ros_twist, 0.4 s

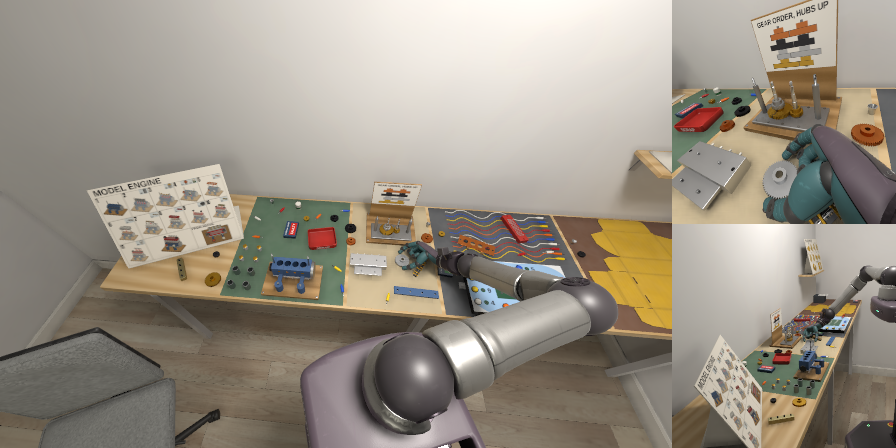R 464 -246 14, 15 74 -66, 98 -20 -1, 38, tips 16 10 124, 15 80 126, 6 45 63, -10 43 56, -22 42 51. Base. Camera 15 131 879, 61 -16 -78, -25 -97 0

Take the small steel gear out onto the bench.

twist: {linear: {x: 0.000, y: 0.002, z: 0.038}, angular: {x: -0.37, y: 0.02, z: 0.09}}
gripper: {position: 0.045}
thumb: {thumb_x: 0.000, thumb_y: 0.000, thumb_z: 0.000}
index: {index_x: 0.000, index_y: 0.009, index_z: 0.000}
middle: {middle_x: 0.000, middle_y: -0.003, middle_z: 0.022}
ring: {ring_x: 0.000, ring_y: -0.001, ring_z: 0.011}
little: {little_x: 0.001, little_y: -0.003, little_z: 0.010}
cmd_vel: {linear: {x: 0.000, y: 0.000}, angular: {z: 0.000}}
